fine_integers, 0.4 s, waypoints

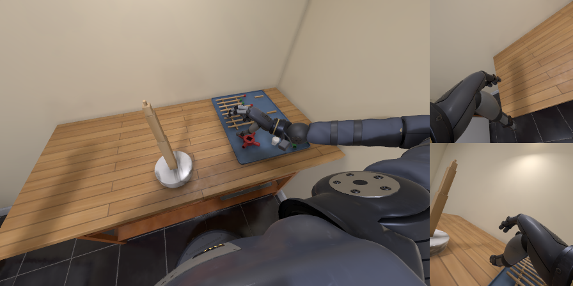R 455 -272 152, 52 58 -63, 65 21 73, 66, tips 15 6 124, 23 87 126, 6 87 126, -10 40 66, -21 39 60. L 380 419 274, 0 0 -100, -100 0 0, 96, tips 15 12 123, 21 -106 124, 4 -106 125, -13 -107 122, -28 -104 102. Base. Camera 119 -32 546, 56 -26 -78, -42 -91 0
45513,-27225,15152,13869,23061,12659,6627,1469,614,12438,2337,8748,12556,619,8735,12560,-961,3998,6647,-2113,3905,5999,37983,41923,27381,22217,-22202,-10,9600,1511,1199,12309,2106,-10568,12423,401,-10622,12529,-1250,-10688,12155,-2811,-10440,10220,0,0,0

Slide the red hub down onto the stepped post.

45099,-32462,14296,20004,22666,11222,6615,1501,572,12404,2300,8716,12581,623,8724,12557,-969,3955,6602,-2082,3900,6029,37985,41921,27386,22219,-22202,-8,9600,1511,1199,12309,2106,-10568,12423,401,-10622,12529,-1250,-10688,12155,-2811,-10440,10220,-6,0,-2
